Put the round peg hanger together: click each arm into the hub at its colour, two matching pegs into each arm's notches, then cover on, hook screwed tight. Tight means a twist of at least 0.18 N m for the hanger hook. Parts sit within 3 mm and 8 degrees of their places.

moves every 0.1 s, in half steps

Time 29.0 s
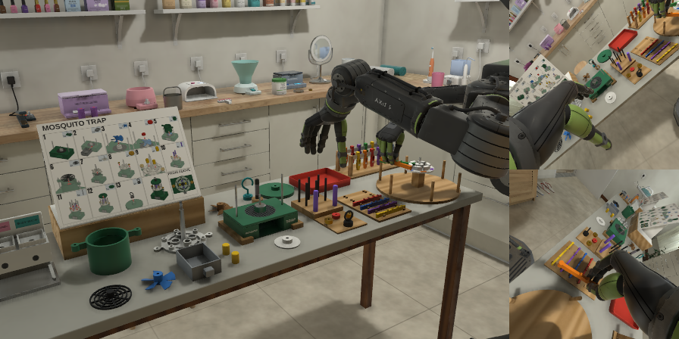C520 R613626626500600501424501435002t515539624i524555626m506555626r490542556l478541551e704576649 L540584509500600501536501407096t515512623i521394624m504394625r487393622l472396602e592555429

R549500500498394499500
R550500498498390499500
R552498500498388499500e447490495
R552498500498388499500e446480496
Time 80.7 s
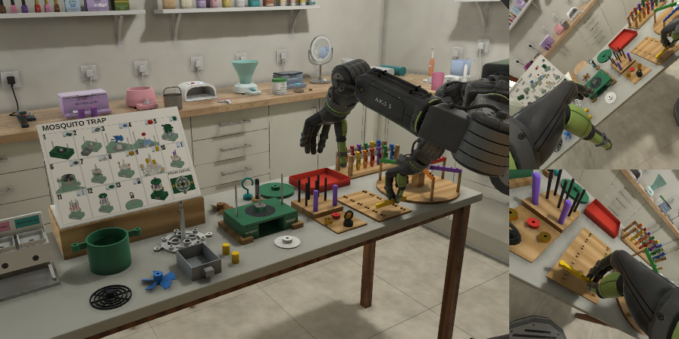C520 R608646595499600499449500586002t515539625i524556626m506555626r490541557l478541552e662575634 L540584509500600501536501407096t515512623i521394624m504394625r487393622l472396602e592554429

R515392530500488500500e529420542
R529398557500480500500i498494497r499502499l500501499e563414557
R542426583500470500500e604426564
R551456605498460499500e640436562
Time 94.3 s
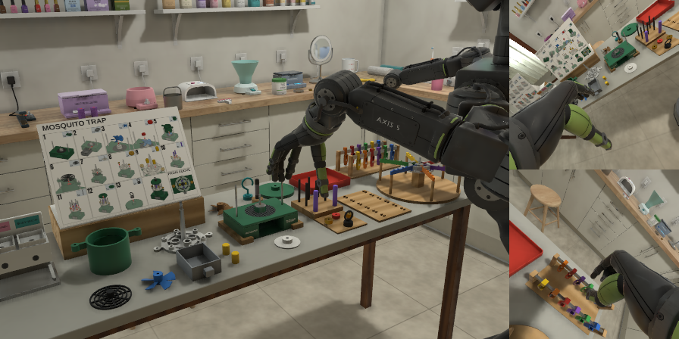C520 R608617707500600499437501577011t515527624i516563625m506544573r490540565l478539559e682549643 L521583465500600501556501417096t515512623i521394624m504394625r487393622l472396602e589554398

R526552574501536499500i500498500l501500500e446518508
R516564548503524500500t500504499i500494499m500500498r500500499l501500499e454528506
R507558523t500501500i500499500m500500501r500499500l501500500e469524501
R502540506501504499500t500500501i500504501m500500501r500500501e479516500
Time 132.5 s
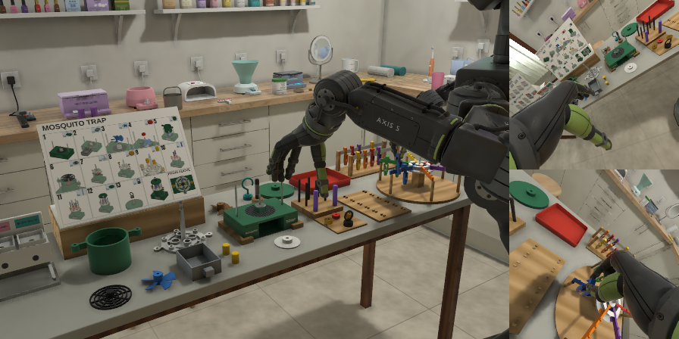C520 R620626633501600500451500587001t515536624i516559625m507545563r490542556l478541551e701554637 L520583464500600501556501417096t515512623i521394624m504394625r487393622l472396602e588555398

R501542501500502500500
R501518501
R501506499500500500500
hold
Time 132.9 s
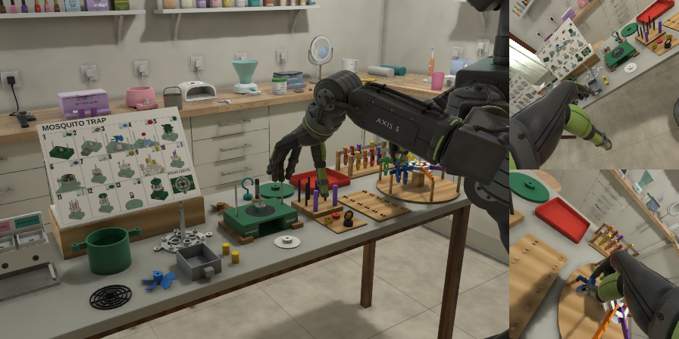C520 R620631633501600500452500588001t515536624i516559625m507545563r490542556l478541551e698555638 L521583465500600501556501417096t515512623i521394624m504394625r487393622l472396602e588555398

R500498500
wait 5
R501500501
hold
R501500501
hold
hold
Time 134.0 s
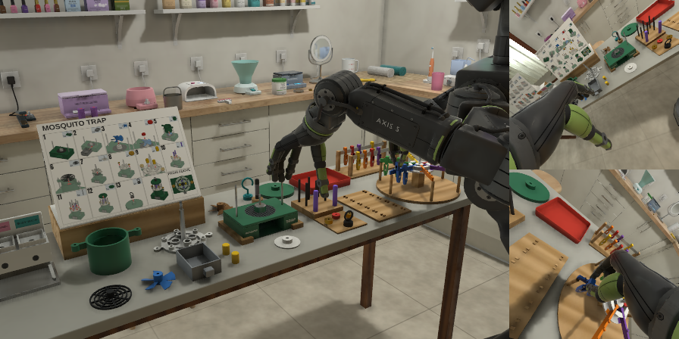C520 R620631633501600500452500588001t515536624i516559625m507545563r490542556l478541551e699555638 L521583465500600501556501417096t515512623i521394624m504394625r487393622l472396602e588555398

R498500507501500501500
R497502511
R497504511501500501500
R498508510501500501500
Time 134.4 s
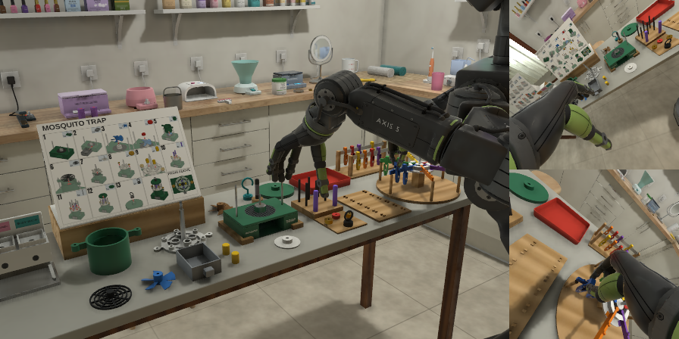C520 R619632635500600501452499588001t515536624i516559625m507545563r490542556l478541551e699556638 L521583465500600501556501417096t515512623i521394624m504394625r487393622l472396602e588555398

R500514506
R500516503
R500514500
R500512500
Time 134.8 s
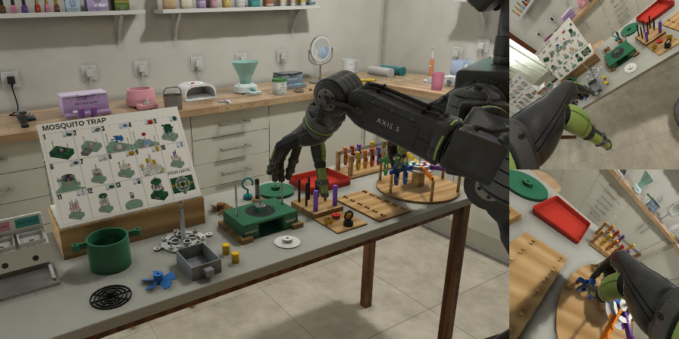C520 R619635636499600501452499588001t515536624i516559625m507545563r490542556l478541551e697556639 L521583465500600501556501417096t515512623i521394624m504394625r487393622l472396602e588555398

hold
R501502501
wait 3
Rt500508498i501491497
Rt500503499i500497499
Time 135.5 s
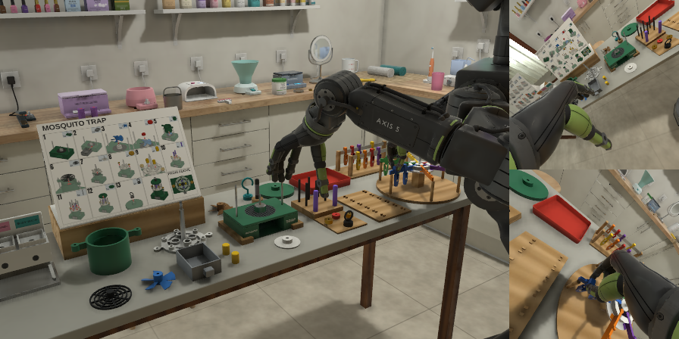C520 R619636636499600501452498588002t515536624i516559625m507545563r490542556l478541551e697556639 L521583464500600501556501417096t515512623i521394624m504394625r487393622l472396602e588555398

Rt500499500i500501500
Rt500497500i499503500
Rt500495500i499505500
Rt500494500i499506500m500498503r500500503l500499504
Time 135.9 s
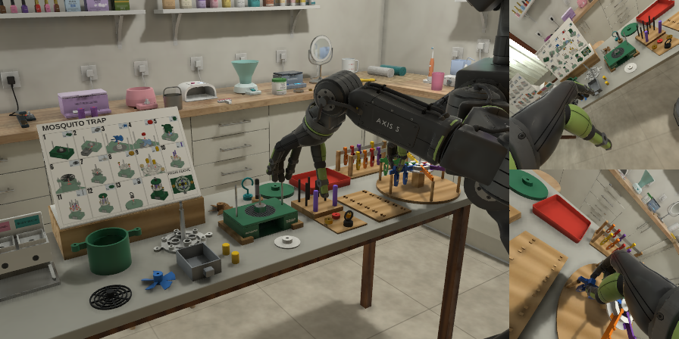C520 R619636636499600501452499588008t515532624i515563625m507545563r490542556l478541551e697557639 L521583465500600501556501417096t515512623i521394624m504394625r487393622l472396602e588555398

Ri500504500m500497505r500499504l500499503
Rt500498500i500501500m499500506r500498507l501498506
R500496500m499500504r500500504l501500503
R500482500r500500504l500500503
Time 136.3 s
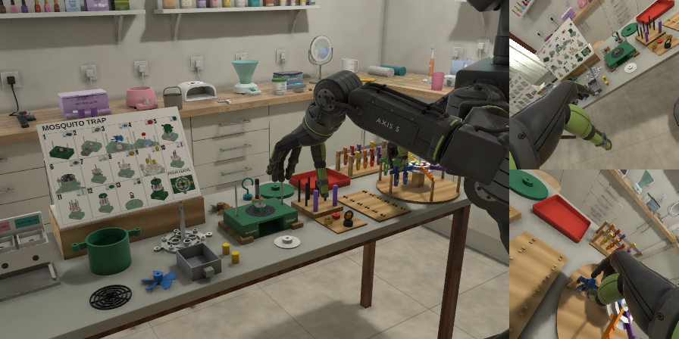C520 R619636636500600501452499588011t515528624i515566626m506543569r490541563l479540557e697556639 L521583465500600501556501417096t515512623i521394624m504394625r487393622l472396602e588555398

R498470504m500500502r500500502l500500502
R492474518499500501500m500500502r500500502
R486484529m500500502r500500502
R487502525497500500500m500500502l501500501
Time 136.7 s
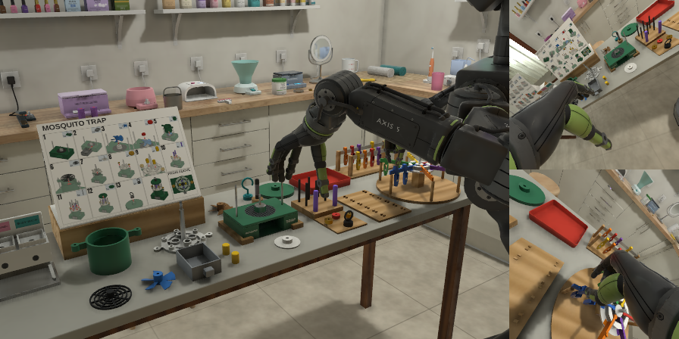C520 R617631640499600501452499588011t515528624i515566626m506543571r490541565l478540558e699555638 L521583464500600501556501417096t515512623i521394624m504394625r487393622l472396602e588555398

R494514514m500500502r500499501
R498520504m500500502
R503522500m500501502
R504522502
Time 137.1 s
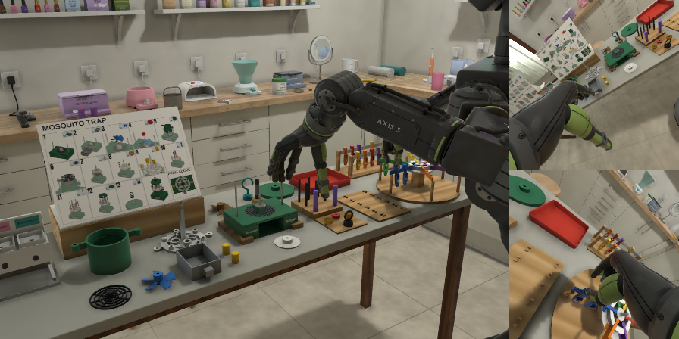C520 R616632640499600500452499587011t514529624i515565625m506543573r490540566l479540559e698556638 L521583464500600501556501417096t515512623i521394624m504394625r487393622l472396602e588555398

hold
Rt502500501
hold
R504518504
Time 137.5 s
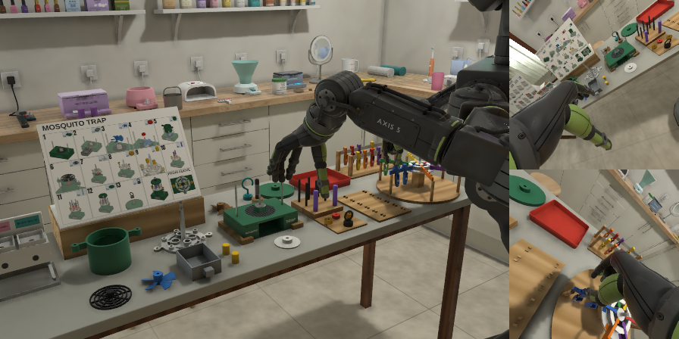C520 R616632640499600499451500587011t514528624i515565625m506543574r490540566l479540559e698556638 L521583464500600501556501417096t515512623i521394624m504394625r487393622l472396602e588555398

R505506503
R502492506t503500501
R495480515
R487472530t500499500
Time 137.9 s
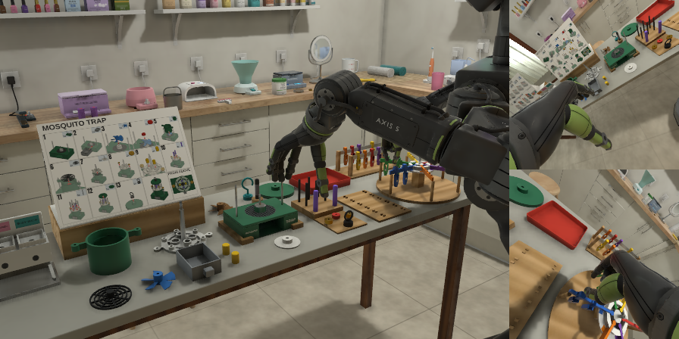C520 R616630643499600499452500588011t517528625i515565625m506543574r490540566l479540559e699555638 L521583465500600501556501417096t515512623i521394624m504394625r487393622l472396602e588555398

R472478559t499500500
R458486588
R447492609500498500500
R444498617
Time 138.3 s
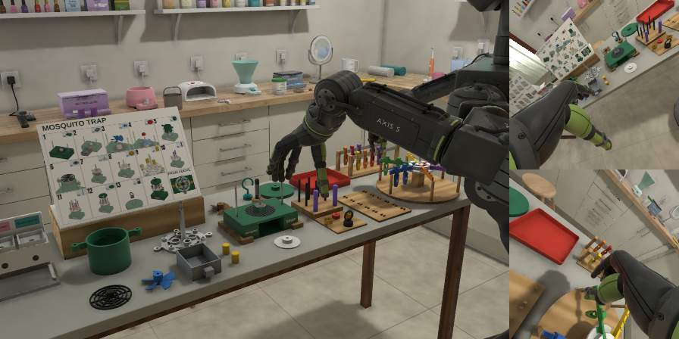C520 R606627662500600499451500587011t516528625i515565625m506543574r490540566l479540559e693554640 L521583464500600501556501417096t515512623i521394624m504394625r487393622l472396602e588555398

R442500618501498499500
R444498617503498500500e426492513
R444498617501498501500
R445500616501498501500
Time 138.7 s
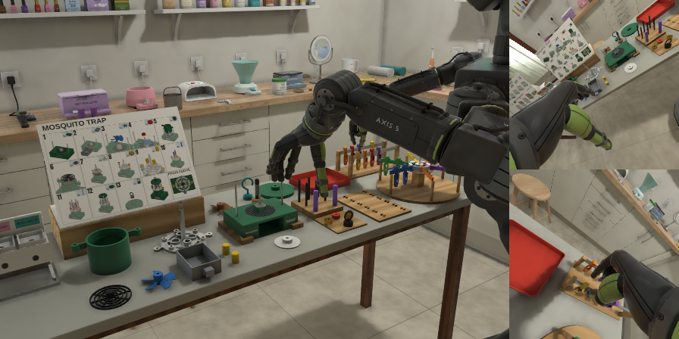C520 R594627688500600499450501586011t516528625i515565625m506543574r490540566l479540559e677553643 L520583465500600501556501417096t515512623i521394624m504394625r487393622l472396602e588555398

R452508602503498500500
R460514584503498500500
R479522551
R493524522
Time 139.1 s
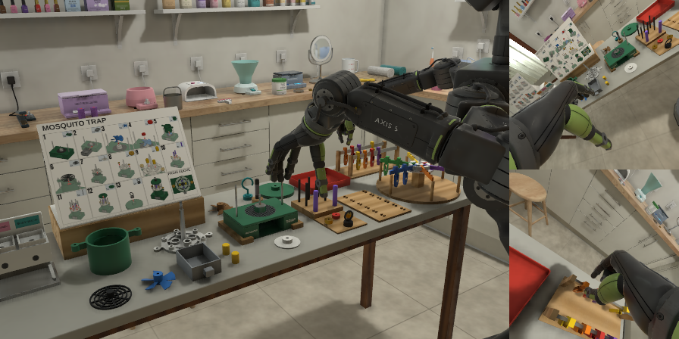C520 R586631703500600499449501586011t516528625i515565625m506543574r490540566l479540559e661557643 L520584465500600501556501417096t515512623i521394624m504394625r487393622l472396602e588555398

R501514504
hold
hold
hold
hold
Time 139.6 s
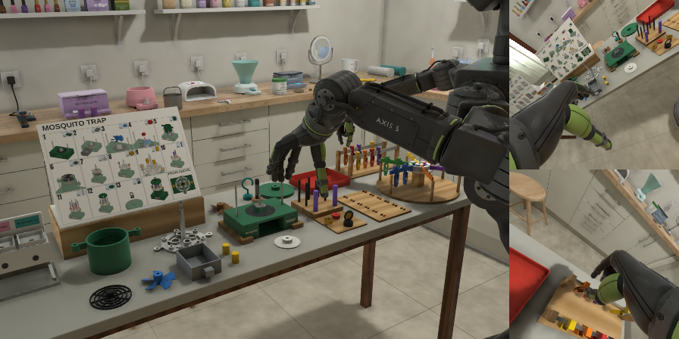C520 R586632703500600500449500586011t516528625i515565625m506543574r490540566l479540559e660558643 L520583465500600501556501417096t515512623i521394624m504394625r487393622l472396602e588555398

hold
hold
R503498497
hold
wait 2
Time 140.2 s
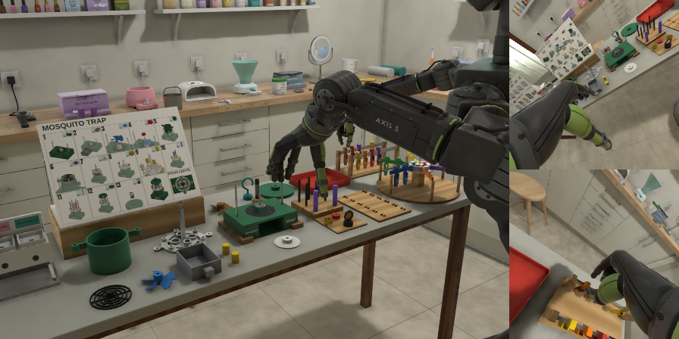C520 R586632703500600500449500586011t516528625i515565625m506543574r490540566l479540559e660558643 L520583465500600501556501417096t515512623i521394624m504394625r487393622l472396602e588555398

R504508499
R506518498
R504522496
R501518499
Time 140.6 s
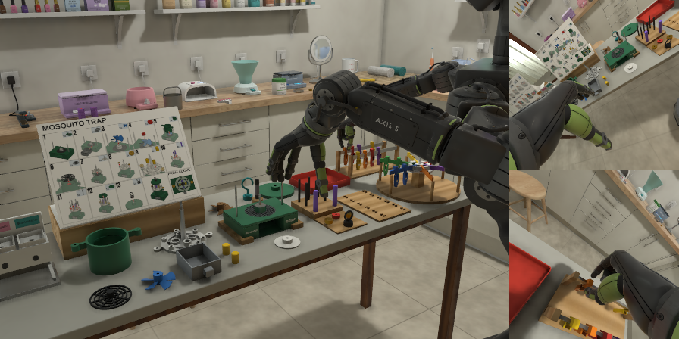C520 R587636702500600500449500586011t516528625i515565625m506543574r490540566l479540559e660560643 L520583465500600501556501417096t515512623i521394624m504394625r487393622l472396602e588555398

R501512499
Re493496501
hold
Rt499507500i500495500
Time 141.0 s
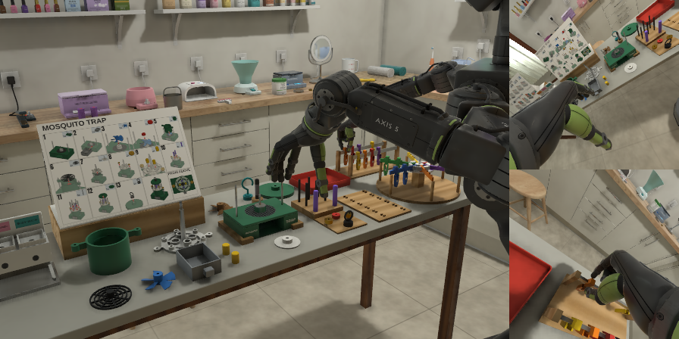C520 R587638702500600500449500586011t516529625i515565626m506543574r490540566l479540559e659560643 L520584465500600501556501417096t515512623i521394624m504394625r487393622l472396602e588555398

hold
Rt500507499i501494500
Rt500506499i501494500
Rt500502499i500498499
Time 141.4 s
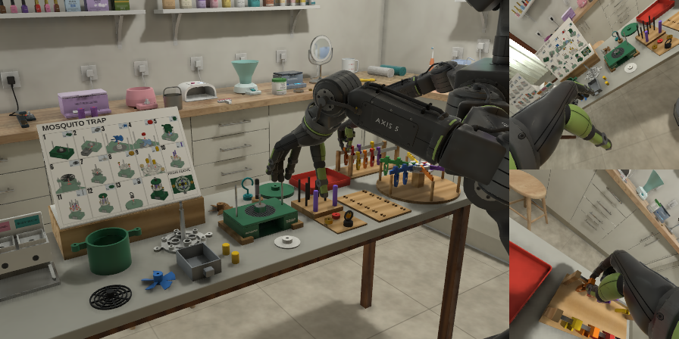C520 R587638702500600500449500586002t515535625i516560626m506543574r490540566l479540559e659560643 L520583465500600501556501417096t515512623i521394624m504394625r487393622l472396602e588555398

Rt500505498i500495498
Rt501510497i501491497m500500497r500500497l500500498
Rt501512496i502489496
Ri502489496m500500497r500500497l500500497
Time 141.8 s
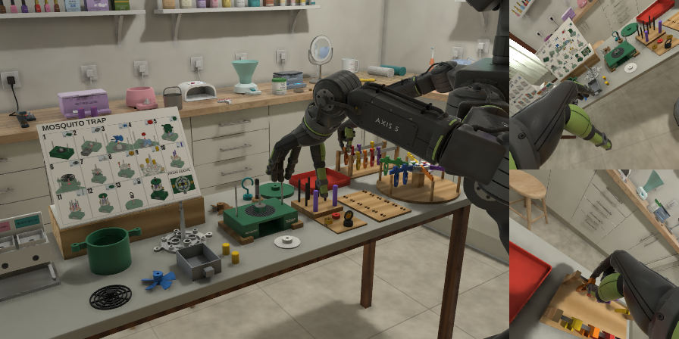C520 R587638702500600500449500586000t515536624i516559625m506544572r490540563l479540557e659560643 L520583465500600501556501417096t515512623i521394624m504394625r487393622l472396602e588555398

Rm500500497r500500497
Rm500500497r500500497l501501498
Rm500500497r500500497l501501498
hold
R503494500m500500497r500501497l500500498
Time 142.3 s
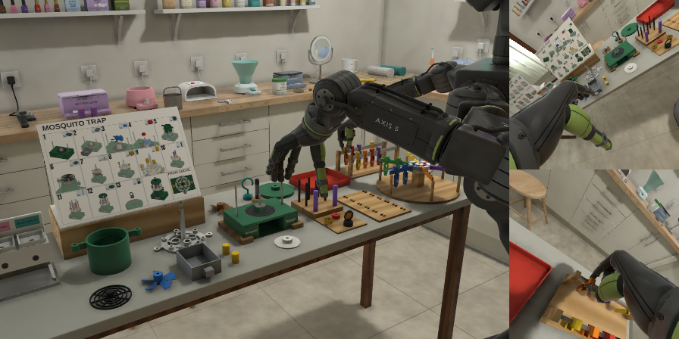C520 R587638702500600500449500586000t515536624i516559625m506544568r490540560l479541554e659560643 L520583465500600501556501417096t515512623i521394624m504394625r487393622l472396602e588555398

R501482499
R501464499m500500497r500501498l500500498
R501436499
R504412496500498500500m500501497r499501498l500501498
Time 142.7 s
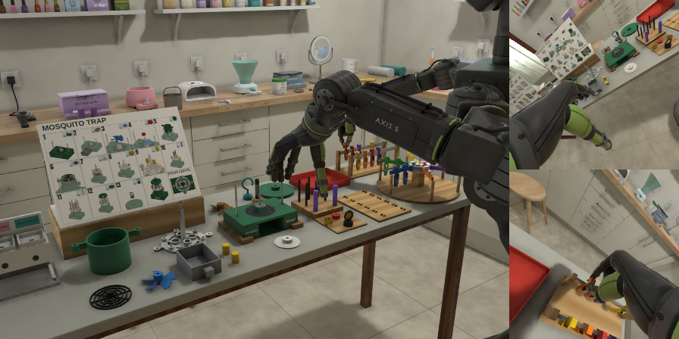C520 R587630702500600500449500586000t515536624i516559625m507544565r490541557l479541552e661557644 L520584465500600501556501417096t515512623i521394624m504394625r487393622l472396602e588555398

R512408487500494500500
R526418472499488499500
R549440443499478499500e590470495
R567462419499468501500e615482488
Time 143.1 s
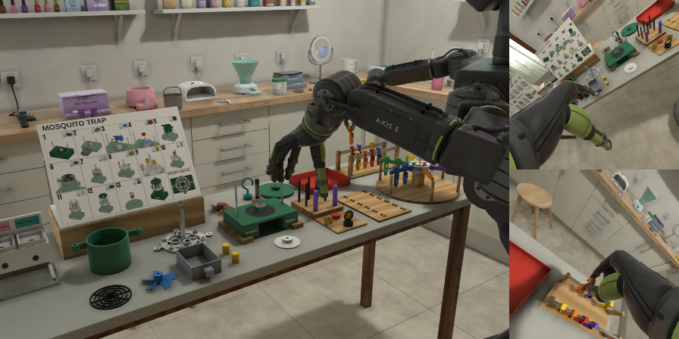C520 R592613696500600501441500581001t515537624i516559625m507545563r490542556l478542551e675549644 L520584465500600501556501417096t515512623i521394624m504394625r487393622l472396602e588555398

R580482407499462501500
R582492403497460500500
R582500403497460500500
R581500401497460500500
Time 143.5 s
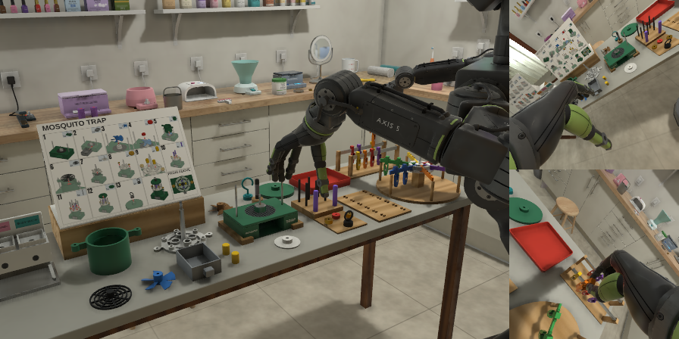C520 R609611676500600501421499561001t515537624i516559625m507545563r490542556l478542551e701552637 L521583465500600501556501417096t515512623i521394624m504394625r487393622l472396602e588555398

R581500401499460499500
R581500401499460499500
R582502400497460500500e591532427
R581502401497458500500e581538423
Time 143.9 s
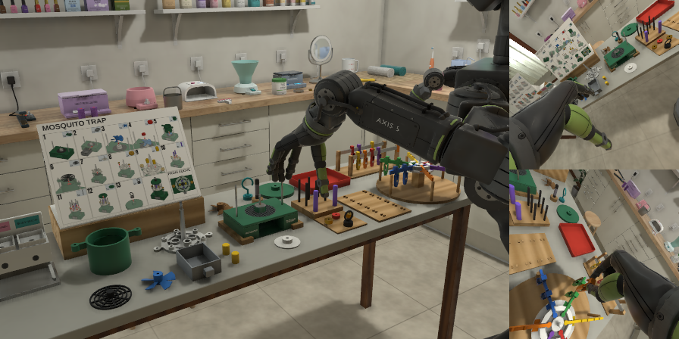C520 R627611655500600502407499536001t515537624i516559625m507545563r490542556l478542551e722557624 L521583465500600501556501417096t515512623i521394624m504394625r487393622l472396602e588555398

R579506403496458498500e574536418
R578514407496462498500e566526415
R565530423497468500500e551520422
R549546440497474500500
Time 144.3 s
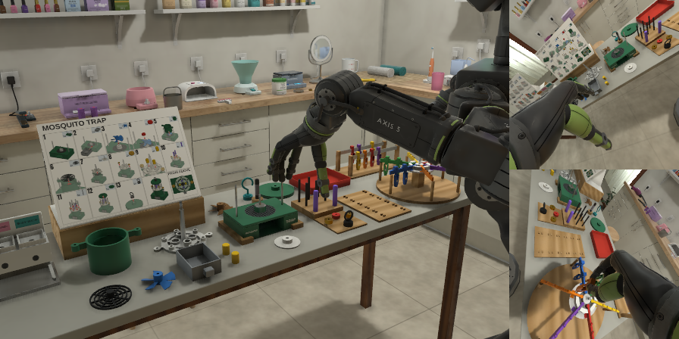C520 R643614635500600501400500509001t515537624i516559625m507545563r490542556l478542551e736564606 L521583464500600501556501417096t515512623i521394624m504394625r487393622l472396602e588555398

R527564468t502511497r500501500
R511576488499494499500
R501564499
R501544501e495504507
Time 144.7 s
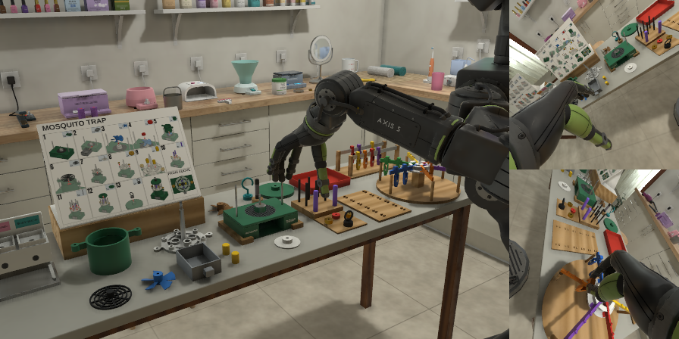C520 R647628631500600501400500502001t515536624i516559625m507545563r490542556l478542551e738563603 L521583464500600501556501417096t515512623i521394624m504394625r487393622l472396602e588555398

R501522501
hold
hold
hold
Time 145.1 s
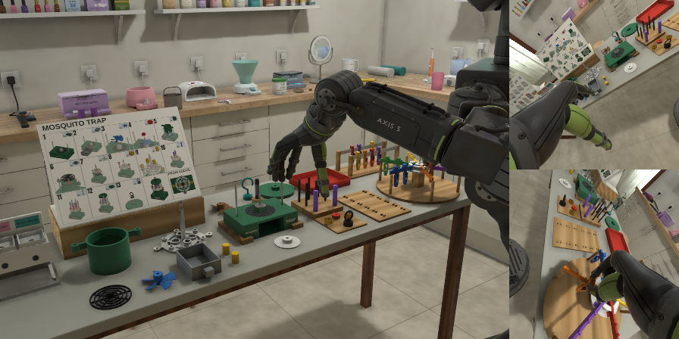C520 R647631631500600501400500502001t515536624i516559625m507545563r490542556l478542551e738564603 L521583464500600501556501417096t515512623i521394624m504394625r487393622l472396602e588555398

hold
hold
hold
R496500504
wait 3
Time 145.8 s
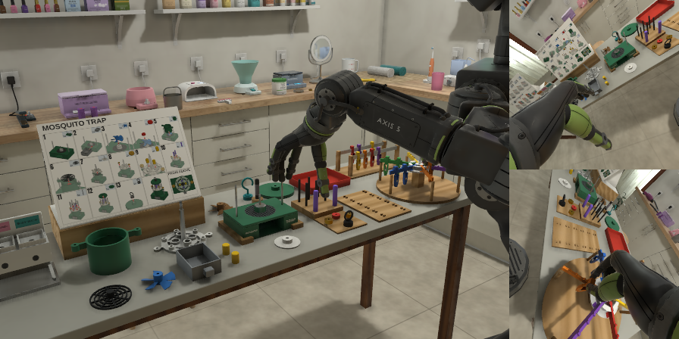C520 R647631631500600501400500502001t515536624i516559625m507545563r490542556l478542551e737564604 L521583464500600501556501417096t515512623i521394624m504394625r487393622l472396602e588555398

R493500501500502500500
R489502502
R490508504500502500500
R491512505500504500500
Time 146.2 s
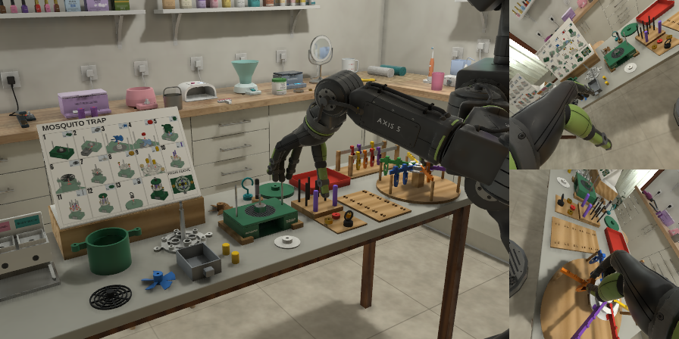C520 R645632631500600501400500503001t515536624i516559625m507545563r490543556l478542551e736564606 L521583464500600501556501417096t515512623i521394624m504394625r487393622l472396602e588555398

R494514502
R497516500
R499516501
R499512501
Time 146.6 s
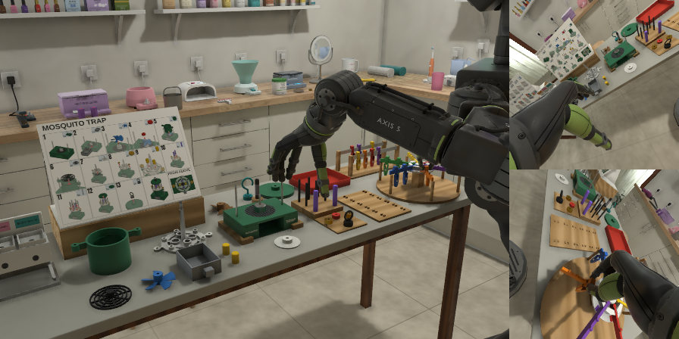C520 R645635632500600500400500504001t515536624i516559625m507545563r490543556l478542551e735563607 L521583464500600501556501417096t515512623i521394624m504394625r487393622l472396602e588555398

R499506501
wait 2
Rt501506498i501495498
Rt500499500i500499500
Rt500498500i500502500
Rt500496500i499504500
Rt500493500i499506500m500500502r500499502l500499501
